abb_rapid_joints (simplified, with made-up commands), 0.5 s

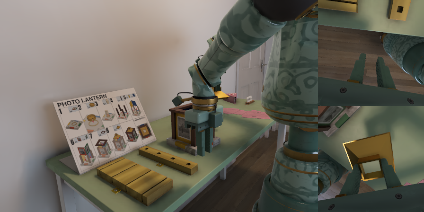R joints 94 49 -111 125 104 -87 65, 352 -196 226, 0 0 -100, 62 -78 0, 39. L joints 71 72 -106 124 83 -75 54, 300 326 131, 0 -1 -100, -44 -90 1, 22. Torso joints 450. Base. Camera 187 888 394, 39 -89 -23, -92 -39 -5
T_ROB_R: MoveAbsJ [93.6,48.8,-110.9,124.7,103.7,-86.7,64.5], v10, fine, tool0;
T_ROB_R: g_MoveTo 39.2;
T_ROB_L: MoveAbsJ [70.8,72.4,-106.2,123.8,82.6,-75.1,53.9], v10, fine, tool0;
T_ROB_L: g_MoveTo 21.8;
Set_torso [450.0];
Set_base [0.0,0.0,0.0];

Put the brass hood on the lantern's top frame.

T_ROB_R: MoveAbsJ [93.1,25.5,-106.0,108.8,110.6,-88.6,56.9], v300, fine, tool0;
T_ROB_R: g_MoveTo 0.0;
T_ROB_L: MoveAbsJ [70.8,72.5,-106.2,123.9,82.6,-75.0,53.8], v10, fine, tool0;
Set_base [-0.1,0.1,0.0];
